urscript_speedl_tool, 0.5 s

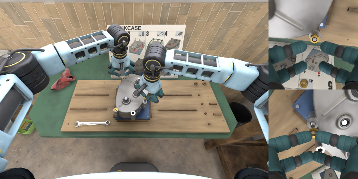R 64 477 294, 0 100 0, -74 0 68, 3, tips 19 -9 109, 19 10 109, -19 6 108, -19 -6 108. L -62 480 432, -1 100 8, -99 0 -12, 18, tips 19 17 109, 19 -17 109, -19 -17 109, -19 17 109. Base. Head 0 55. Camera 606, 0 82 57, 100 0 0

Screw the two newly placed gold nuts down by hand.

speedl(in_tool([0.008, -0.002, 0.024, 0.00, 0.00, 0.00]), a=5) # right
rq_move(255) # right
set_thumb([0.000, 0.000, 0.000]) # right
set_index([0.000, 0.000, 0.000]) # right
set_middle([0.000, 0.000, 0.000]) # right
set_ring([0.000, 0.000, 0.000]) # right
speedl(in_tool([0.001, 0.003, 0.032, 0.00, -0.01, -0.01]), a=5) # left
rq_move(215) # left
set_thumb([0.000, 0.000, 0.000]) # left
set_index([0.000, 0.000, 0.000]) # left
set_middle([0.000, 0.000, 0.000]) # left
set_ring([0.000, 0.000, 0.000]) # left
set_base([0.000, 0.000, 0.000])
set_head([0.00, 0.00])
